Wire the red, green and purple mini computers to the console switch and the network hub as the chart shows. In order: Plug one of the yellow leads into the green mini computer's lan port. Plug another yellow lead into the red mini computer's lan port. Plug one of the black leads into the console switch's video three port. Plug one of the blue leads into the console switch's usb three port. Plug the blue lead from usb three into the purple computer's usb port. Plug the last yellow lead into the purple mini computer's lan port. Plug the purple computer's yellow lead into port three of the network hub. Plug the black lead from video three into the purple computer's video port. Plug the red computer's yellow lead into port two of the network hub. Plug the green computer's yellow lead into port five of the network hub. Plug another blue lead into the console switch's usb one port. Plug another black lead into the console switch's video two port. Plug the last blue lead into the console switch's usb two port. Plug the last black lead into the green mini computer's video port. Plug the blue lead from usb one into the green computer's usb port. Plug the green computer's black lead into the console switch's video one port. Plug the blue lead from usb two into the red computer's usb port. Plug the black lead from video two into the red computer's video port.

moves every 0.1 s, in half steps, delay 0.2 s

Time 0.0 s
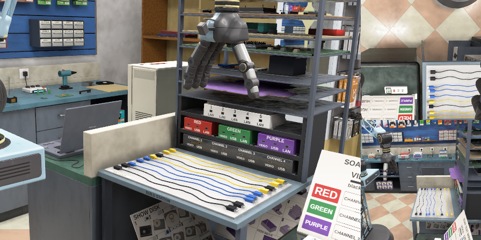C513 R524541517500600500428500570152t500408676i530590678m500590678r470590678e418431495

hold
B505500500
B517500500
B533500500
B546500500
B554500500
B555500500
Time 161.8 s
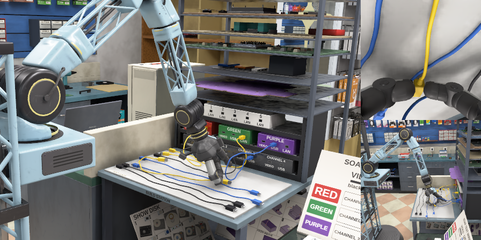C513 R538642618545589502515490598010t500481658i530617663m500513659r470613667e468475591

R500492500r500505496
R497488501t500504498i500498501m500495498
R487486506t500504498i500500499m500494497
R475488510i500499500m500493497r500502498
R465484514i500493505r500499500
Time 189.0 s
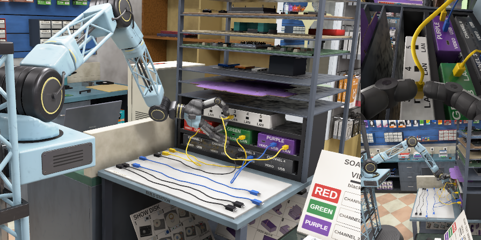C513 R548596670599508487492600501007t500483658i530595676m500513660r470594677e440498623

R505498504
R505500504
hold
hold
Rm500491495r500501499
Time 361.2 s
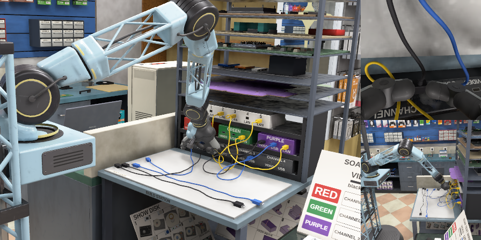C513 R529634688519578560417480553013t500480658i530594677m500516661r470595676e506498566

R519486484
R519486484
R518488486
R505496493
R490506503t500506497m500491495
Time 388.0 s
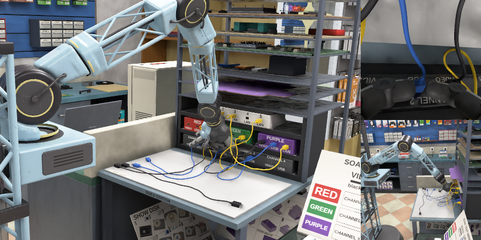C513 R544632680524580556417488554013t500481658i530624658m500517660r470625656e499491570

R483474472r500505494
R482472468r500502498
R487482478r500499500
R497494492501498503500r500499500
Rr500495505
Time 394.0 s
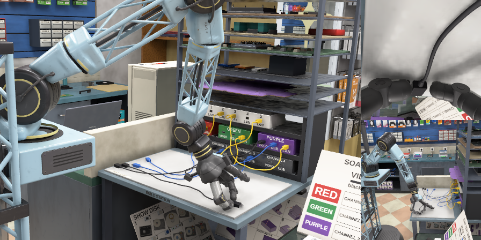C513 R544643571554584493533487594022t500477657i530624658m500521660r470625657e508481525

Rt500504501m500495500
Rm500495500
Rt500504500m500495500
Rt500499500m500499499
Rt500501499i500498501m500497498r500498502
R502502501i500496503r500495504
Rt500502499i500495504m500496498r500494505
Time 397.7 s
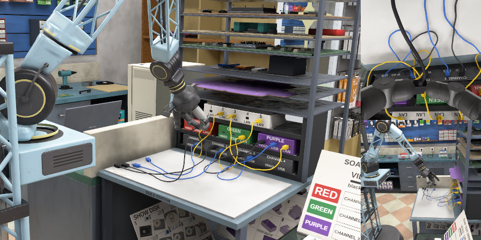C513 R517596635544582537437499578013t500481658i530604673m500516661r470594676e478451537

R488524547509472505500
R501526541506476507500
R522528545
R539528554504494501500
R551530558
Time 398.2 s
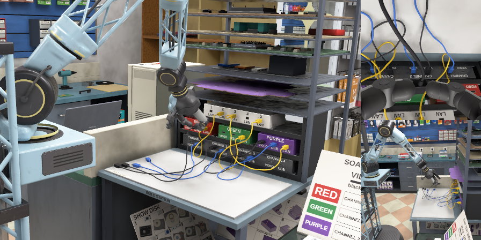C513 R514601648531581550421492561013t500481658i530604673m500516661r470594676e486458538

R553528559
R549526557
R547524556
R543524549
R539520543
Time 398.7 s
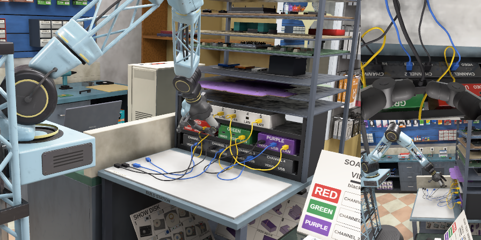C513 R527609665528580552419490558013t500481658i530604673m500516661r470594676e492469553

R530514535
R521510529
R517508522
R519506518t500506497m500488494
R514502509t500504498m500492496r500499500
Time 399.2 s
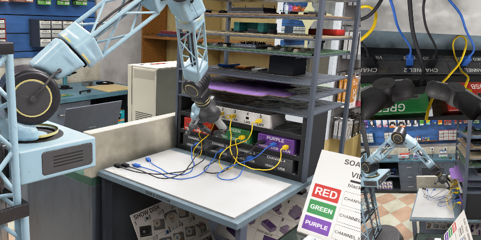C513 R534613674528580552420490559013t500481658i530604673m500516661r470594676e491473562

Rt500505498
hold
Rr500501500
hold
hold
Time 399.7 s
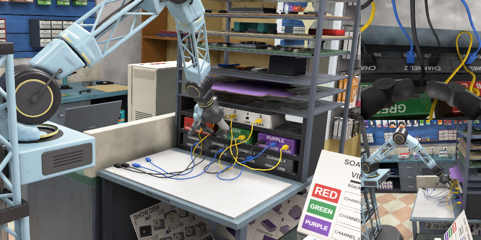C513 R537614676529580552420490559013t500480658i530604673m500516661r470593676e490475565

R505500504503498503500
R511500511506496507500
R515502512508494507500e488502521
R512498513509494505500e481500527
R510498508505496504500e475496533
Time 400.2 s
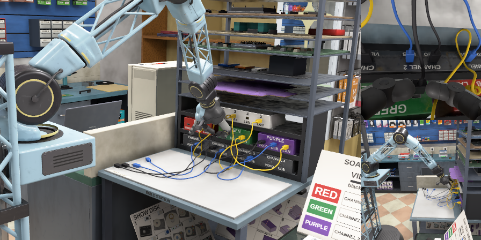C513 R538614678524579556419485556013t500480659i530604673m500516661r470594676e489475568

R508498507e469494537
R504498506e477496527
R504500506e487500517
R505500504e492500510
R503500503e494502510
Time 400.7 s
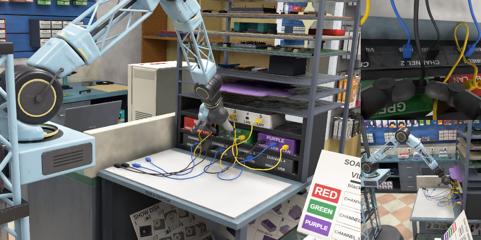C513 R540614680522579558418483554013t500480659i530604673m500516661r470594676e483474574

Rt500505497m500491495e496500505
R503500503t500506497m500489495e499502504
Rt500507496m500488493e499502502
Rt500508496m500486493e499502502
Rt500509496m500485492e499500502
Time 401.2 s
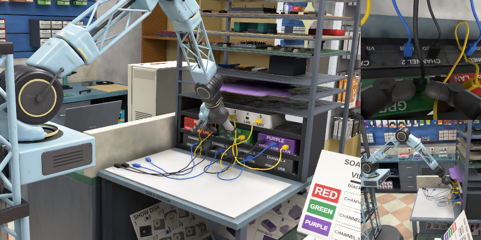C513 R541614680522579558418483554012t500481658i530604673m500516661r470594676e482474576

Rt500509495m500484491e499500502
Re500500500
Re500502500
Re499500502
Re499500502
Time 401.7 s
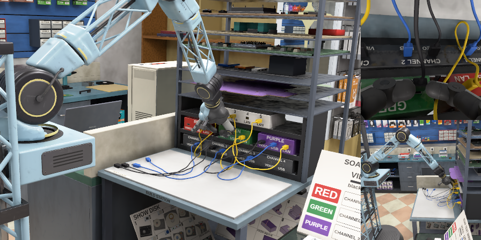C513 R541614680522579558418483555012t500481658i530604673m500516661r470594676e482474576

Re500500500
Re500502500
Re499500502
Re499500502
Re499500502
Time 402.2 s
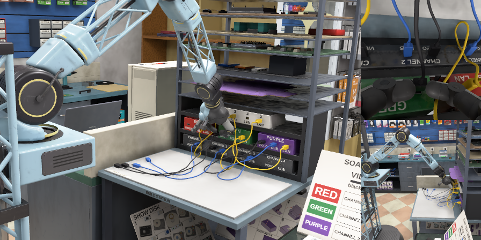C513 R541614680522579558418483555012t500481658i530604673m500516661r470594676e482474576

Re500502500
Re500500500
R502500501e499500502
R500500500e499498502
R498500499e498498499
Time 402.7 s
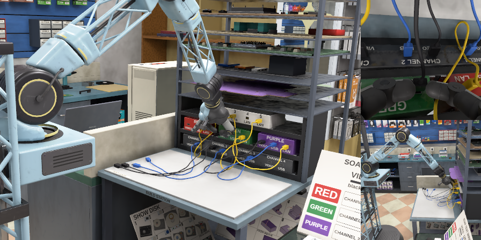C513 R541614680522579558418483555012t500481658i530604673m500516661r470594676e482474576

R495500496e502498494
R493500491t500507496m500488493e506498490
R493500491t500505498m500491496r500499500
R492500493
R495500496
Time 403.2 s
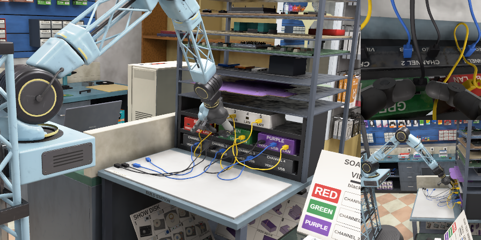C513 R540614679522579558418483555012t500481658i530604673m500516661r470594676e483473575

Rm500491495r500501500
hold
hold
hold
R493512495500498500500e474498529
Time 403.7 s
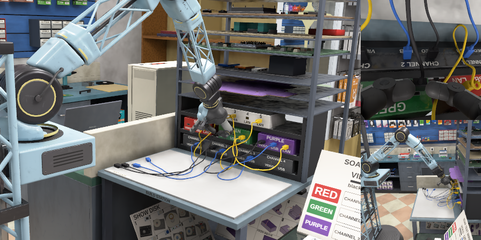C513 R539614679522579558418483555012t500481659i530604673m500516661r470595676e484473573

R491516495500496496500e446494558
R499504504504498491500t500506497e428492571
R510486506506500485500t500507496m500489494e423492567
R514486503506500483500t500508496m500487493e430498561
R512492502506500483500t500509495m500486492e442504551
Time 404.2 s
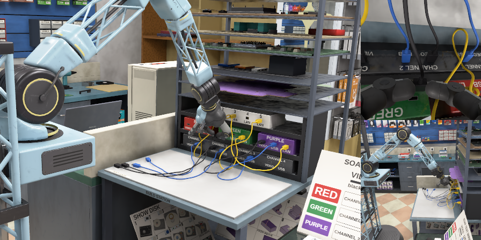C513 R539615679525576560416486553012t500481659i530604673m500516661r470595677e471472586

R507498503502500488500m500484491e466506532
R507498505t500510494
R507498505t500509495m500486492
R505500504t500506497m500490495r500499500
R504500506
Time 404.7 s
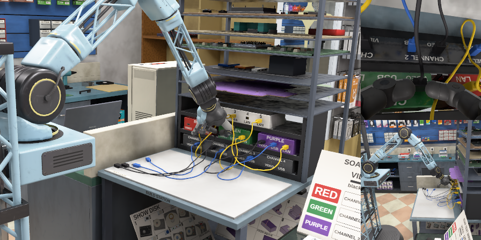C513 R541614680530573562415491552012t500481659i530604673m500516661r470595677e465473592

R506500507t500507496m500489494
Rt500508496m500487493r500501500
Rt500507496m500489494
Rt500508496m500487493
Rt500509495m500486492
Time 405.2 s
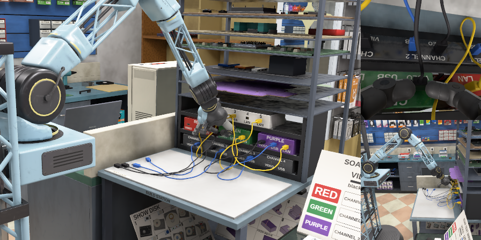C513 R541614680531573562415492552012t500481659i530604673m500516661r470594677e465473592

Rt500510495m500484491
Rt500510494
R501500503t500513492i500504497m500479487r500501499
R502500505t500518489m500472481
R505498510500502500500
R506498513500504500500i500504497
R505498515502504501500r500499500
R507498515502504501500
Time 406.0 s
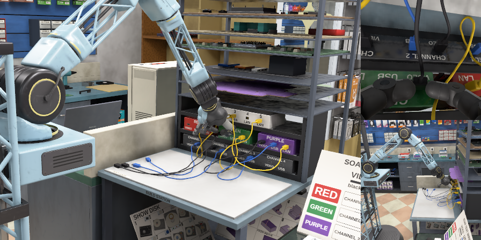C513 R542614681532573561416492553012t500481659i530603673m500516661r470595676e464473593

R508500518500504500500
R510500519
R509502516
R511500517
R512500519
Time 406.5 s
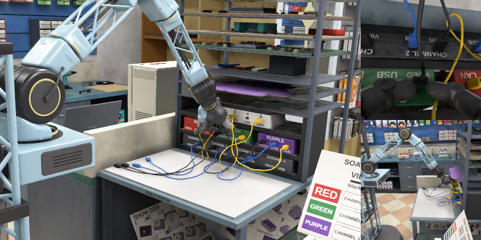C513 R542613682533573560417492556012t500481658i530602674m500517661r470594676e464474593

hold
R511502517
hold
hold
hold
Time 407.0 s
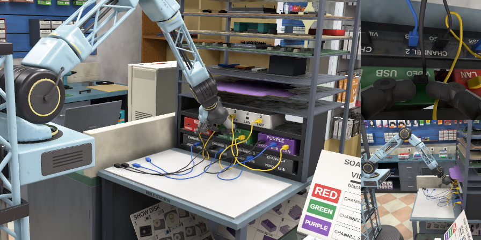C513 R543613683532573561416492554012t500482658i530602674m500517662r470595675e465474593

hold
R502500507500504500500
R497498501500502500500i500506497
Rt500513493i500509494m500478486r500508497
R498500499t500504497i500515489m500491493r500515493
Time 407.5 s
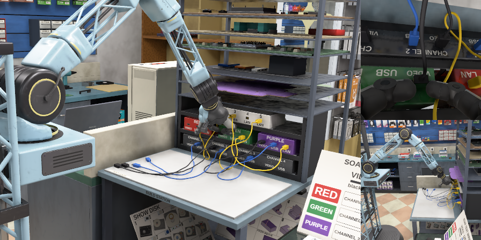C513 R543613683532572561416492554012t500482658i530603674m500516662r470595676e465474593

Rt500498500i500518486m500501498r500526484
R497500501500500500500i500515488m500502498
Rt500498500m500503498r500515488
Rt500498500r500508493
Rt500499500m500501500
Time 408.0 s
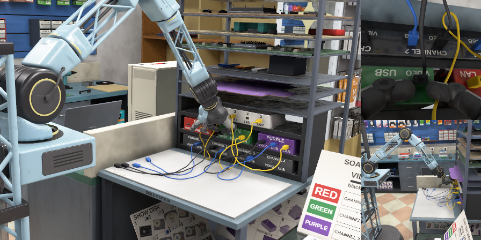C513 R543613683532572561416492554015t500480658i530623658m500518660r470620661e464474593

R501500498t500499500m500501501
R497496492t500499500
R492492486t500498500m500502500
R487486482t500497500m500502500
R487482478
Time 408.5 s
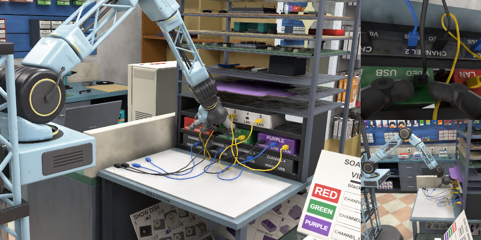C513 R542613682532572561416492554018t500479658i530624657m500520660r470624657e464473593

R483478472
R480478469
R486484480
Rt500499500
R502500501
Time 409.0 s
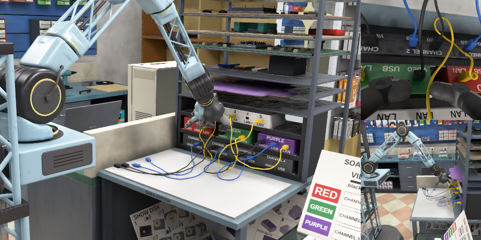C513 R538608676532572561416492554022t500476658i530624657m500521660r470624657e460468590

hold
hold
hold
Rt500500501
R492496493
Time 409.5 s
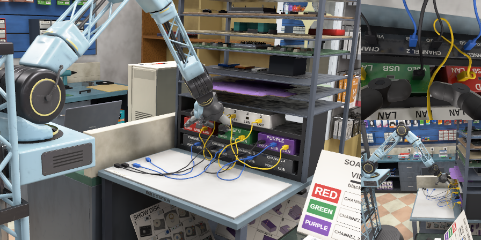C513 R538608675532572561416492554022t500476658i530624657m500521660r470624657e460467589

R480490484
R469484473
R462482464
R457478460
R454476452
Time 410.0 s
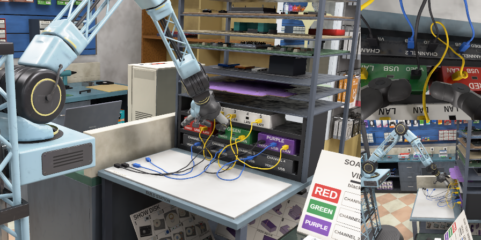C513 R532605670532572561416492554022t500476658i530624657m500521660r470624657e455462587

R452474447
R453474444t500500499
R452474445500496500500
R452476445500490500500
R454480446503482499500
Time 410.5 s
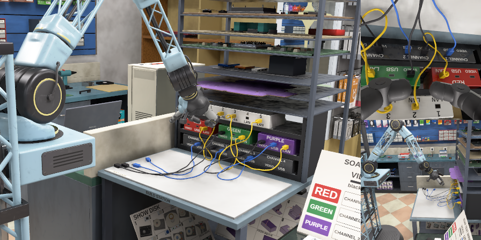C513 R520598657532572562416492553022t500476658i530624657m500521660r470624657e445452580

R451488449503472497500
R447496459502466494500
R444498468502462494500
R444502479500462496500
R443504487498462495500
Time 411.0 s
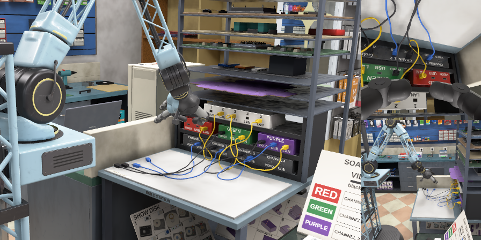C513 R508595646521570568406495534022t500476658i530624657m500521660r470624657e444446572

R442506499496464494500
R441508508496464494500
R440512518494464493500
R439516526491464495500
R437518536489464496500e488508525
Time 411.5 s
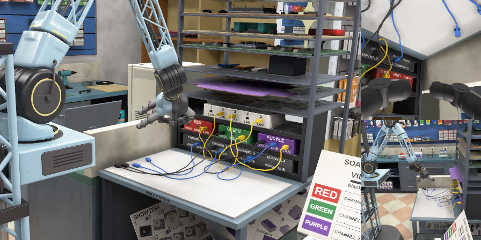C513 R491597645501571570400502499022t500476658i530624657m500521660r470624657e444445570

R439522543487464495500
R446528546484466496500
R451534550484466498500
R462544550483466500500
R470554551484468502500
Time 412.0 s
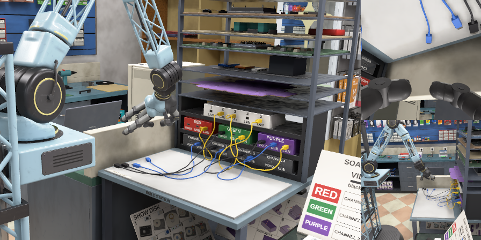C513 R475604656483579559405504468022t500476658i530624657m500521660r470624657e441449578

R485564544485470507500
R500576534484470509500
R515582523486474510500
R518580513491480512500
R517568506495486509500
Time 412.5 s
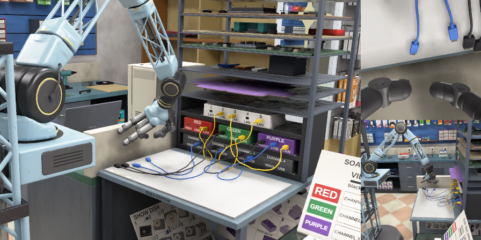C513 R472621666465585539418493443022t500476658i530624657m500521660r470624657e447467597

R509556505498492506500
R500538506
R497518503
hold
hold
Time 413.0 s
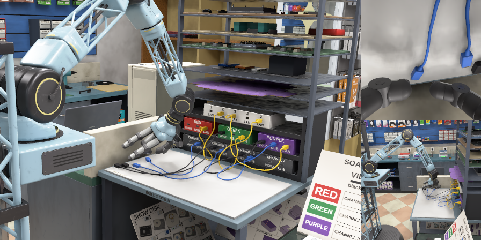C513 R474634667458584534423487438022t500476658i530624657m500521660r470624657e453479605

hold
R496512500
R493522502500498500500
R491528501
R493528502
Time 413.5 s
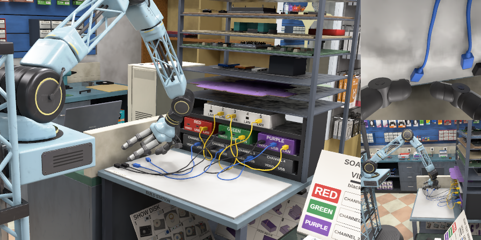C513 R473636667458584534423487438022t500476658i530624657m500521660r470624657e454480605

R492524503
R493520508
R492514510
R492510510
R494506510
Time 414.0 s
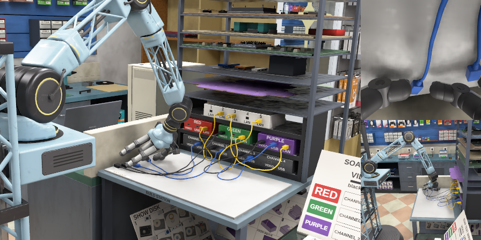C513 R471642669458584534423487437022t500476658i530624657m500521660r470624657e455484608

R495504509
R496502505
R497500501t500500501
hold
Rt500503501m500496500
